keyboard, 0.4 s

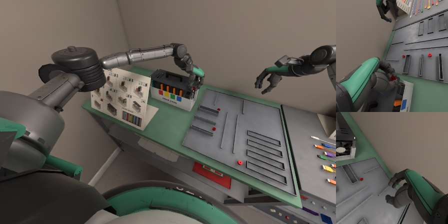R 433 333 417, 1 100 -1, 2 0 100, 28, tips 15 25 124, 24 68 125, 7 68 125, -10 40 66, -21 39 60. L 138 381 487, -1 100 1, -97 -1 -25, 9, tips 15 -34 124, 23 -57 125, 6 -60 125, -10 -43 56, -22 -41 51. Base. Head 17 49. Camera 569, -1 77 64, 100 1 0

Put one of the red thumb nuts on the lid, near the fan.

L> a1 f1 w1 e24 x9 thumb 0 13 4 index 1 -5 2 middle -1 -8 4
